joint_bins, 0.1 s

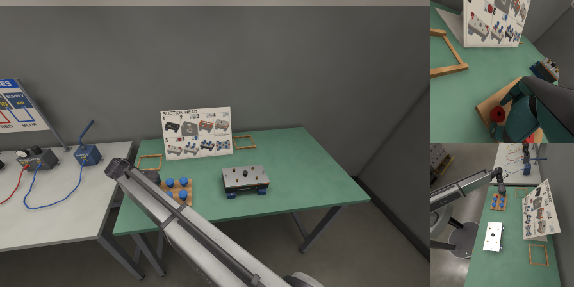R joints -46 87 251 -34 -101 111, 615 428 879, 0 0 -100, 38 -92 0, 19, tips 15 21 122, 15 74 123, 6 36 87, -9 31 78, -18 32 70. Torso joints 622. Base. Camera 39 165 1612, 77 -7 -63, -9 -100 0

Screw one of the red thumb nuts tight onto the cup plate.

128 128 128 128 128 128 50 128 130 128 128 127 128 128 128 128 128 128 128 128 128 128 128 128 128 128
